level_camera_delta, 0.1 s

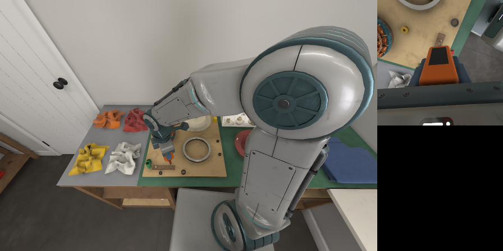R -94 537 296, 1 100 0, 41 0 -91, 42. Base. Camera 717, 0 77 64, 100 0 0

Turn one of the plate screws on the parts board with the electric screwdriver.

R501502499500500500490 B500500500
